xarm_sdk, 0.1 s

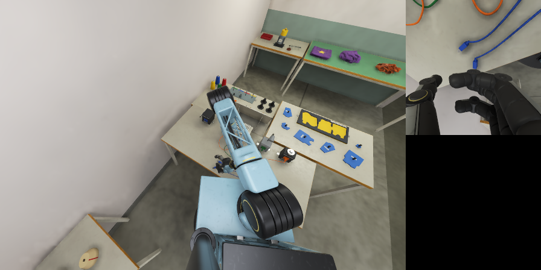R 403 110 96, 17 46 -87, -90 -29 -33, 55, tips 0 -83 177, 30 -25 128, 0 -5 165, -30 -22 139. Base. Camera 9 210 1209, 53 5 -85, 9 -100 0
arm.set_servo_cartesian([402.6, 110.4, 95.5, -159.1, 21.0, -64.0])
arm.set_gripper_position(308)
arm.move_thumb(0.0, -83.0, 176.7)
arm.move_index(30.3, -24.8, 127.6)
arm.move_middle(0.0, -4.6, 165.5)
arm.move_ring(-30.3, -22.2, 138.8)
base.move(0.0, 0.0, 0.0)

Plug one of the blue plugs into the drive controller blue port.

arm.set_servo_cartesian([401.9, 111.2, 97.5, -158.9, 21.5, -63.1])
arm.set_gripper_position(316)
arm.move_thumb(0.0, -85.6, 175.8)
arm.move_index(30.3, -24.7, 127.6)
arm.move_middle(0.0, -5.7, 165.3)
arm.move_ring(-30.3, -22.5, 138.9)
base.move(-0.1, 0.0, 0.0)
